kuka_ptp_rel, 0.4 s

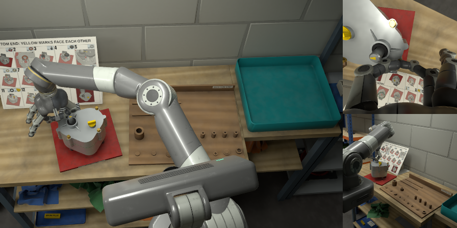R joints -10 71 65 61 -89 94 -63, 624 436 165, 0 1 -100, -15 99 0, 0, tips 0 -10 154, 30 106 171, 0 7 158, -30 105 171. Torso joints 865. Base. Camera -229 240 1441, 52 -15 -84, -21 -98 4

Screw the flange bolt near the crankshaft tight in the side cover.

PTP_REL {A1 0.14, A2 -0.34, A3 0.04, A4 0.27, A5 0.14, A6 -0.03, A7 -1.77}
GRIP(13.2)
SET_thumb({thumb_x 0.0, thumb_y -5.7, thumb_z 1.8})
SET_index({index_x 0.0, index_y 7.5, index_z -5.5})
SET_middle({middle_x 0.0, middle_y 10.8, middle_z 3.1})
SET_ring({ring_x 0.0, ring_y 8.8, ring_z -8.1})
